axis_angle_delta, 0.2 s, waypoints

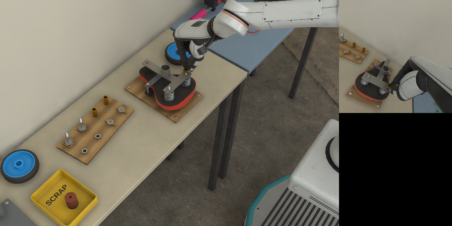R 621 126 135, 3 0 -100, 99 -11 3, 0, tips 22 53 177, 24 73 178, 9 63 92, -14 60 82, -31 58 75. Base. Camera 54 965 1146, 38 -50 -78, -79 -61 0

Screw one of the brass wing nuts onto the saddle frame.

position: 0.0 0.0 -0.4; thumb: 0.2 0.7 -0.2; index: 0.1 -0.5 -0.1; middle: 0.0 0.0 0.0; ring: 0.0 0.0 0.0; little: 0.0 0.1 0.0
base: 0.0 0.0 0.0
